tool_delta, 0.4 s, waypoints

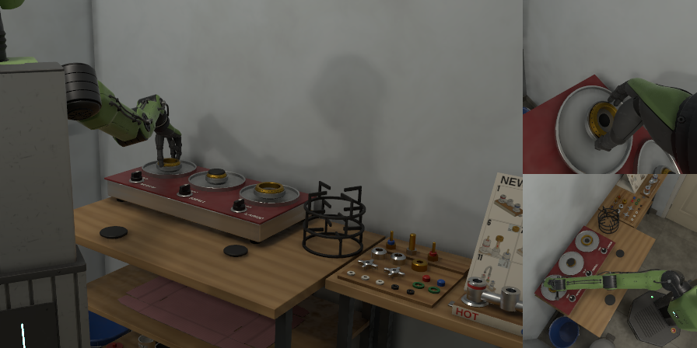R -293 643 2180, 7 100 -3, 38 1 93, 79, tips 15 0 125, 24 94 125, 7 94 125, -10 42 57. Base. Camera 1559, 1 30 95, 100 -2 0

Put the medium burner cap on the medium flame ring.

R494492471501500505493t500504500i500497500m500497500r500498509 B500500500
